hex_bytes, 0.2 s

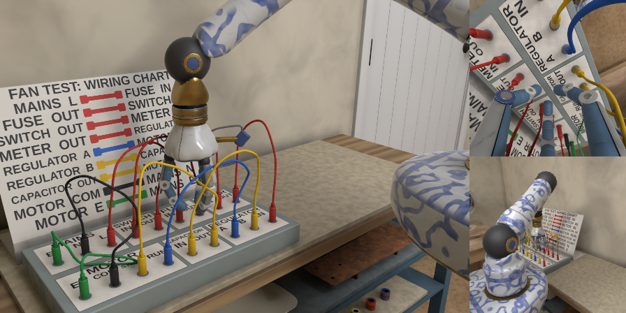R -73 354 748, 1 100 0, -36 0 -93, 23, tips 0 -20 147, 17 10 147, -17 10 147. Base. Camera 461, 0 34 94, 100 0 0

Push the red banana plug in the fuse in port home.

7BB7E6847800800800D53800800800800800800800800800800800800
